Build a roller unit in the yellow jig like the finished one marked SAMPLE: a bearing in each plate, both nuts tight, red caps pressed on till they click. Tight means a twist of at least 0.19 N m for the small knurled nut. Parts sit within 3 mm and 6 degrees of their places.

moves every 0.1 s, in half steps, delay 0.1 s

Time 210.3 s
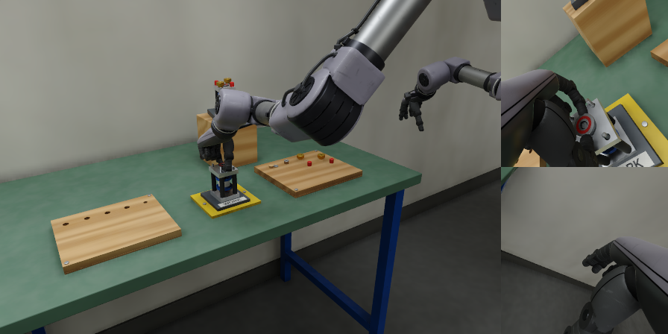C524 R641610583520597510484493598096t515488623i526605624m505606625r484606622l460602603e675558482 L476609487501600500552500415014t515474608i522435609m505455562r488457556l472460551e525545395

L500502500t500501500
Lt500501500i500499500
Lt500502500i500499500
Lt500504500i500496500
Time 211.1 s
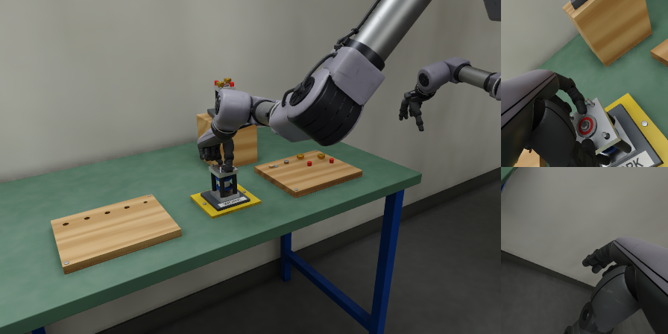C524 R641610583520597510484493598096t515488623i526605624m505606625r484606622l460602603e675558482 L476609487501600500552499415022t515480608i523431609m505455562r488457556l472460551e525545396

L500468500t500499500
L500448500t500498500m500501503r500501503l500501502
L500438500t501497501m500501506r500501505l500502505
L500448500m500500506r500501505l501502505
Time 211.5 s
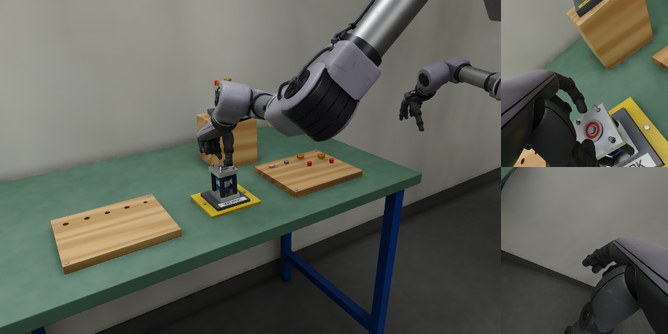C524 R641610583520598510484493598096t515488623i526605624m505606625r484606622l460602603e675558482 L476603487501600500552500415022t515479608i523429610m505456563r488458557l472460552e522541393

L500474500m500500506r500501505l500501505
Lm500500506r500501505
Lr500501504l500500502
hold
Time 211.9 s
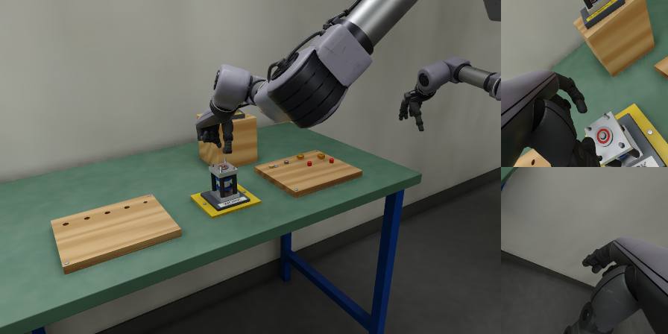C524 R641610583520597510484493598096t515488623i526605624m505606625r484606622l460602603e675558482 L476596487501600500552499415020t515477609i523429610m505456572r489459564l473462558e517536391

Lm500500501l500500501
hold
L498498499
hold
hold
